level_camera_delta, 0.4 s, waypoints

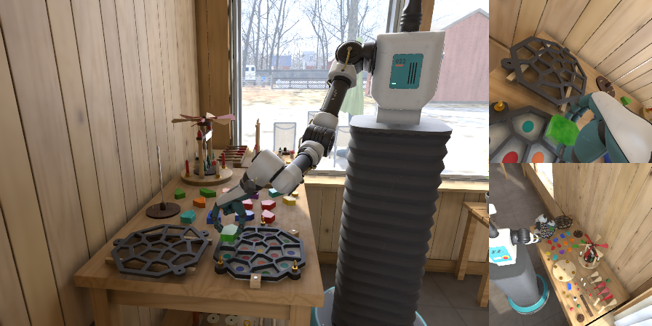R -45 432 787, 0 100 0, -96 0 29, 41, tips 15 17 124, 24 71 125, 7 74 125, -10 43 56, -22 41 51. Base. Camera 489, 0 29 96, 100 0 0

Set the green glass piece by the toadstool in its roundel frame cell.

R500507502501500500485t501516497i498492499m500493498r500500500l501499500 B500500500
